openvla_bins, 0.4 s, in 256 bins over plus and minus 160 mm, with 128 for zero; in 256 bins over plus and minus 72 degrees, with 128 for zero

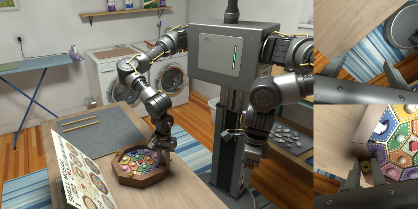R 31 249 1026, 4 89 46, -94 -12 32, 23. L 297 219 747, 2 88 47, 42 -43 80, 80. Base. Camera 763, -5 -89 -46

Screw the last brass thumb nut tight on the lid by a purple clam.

128 128 129 126 87 107 88 128 128 128 128 128 128 186 128 128 128
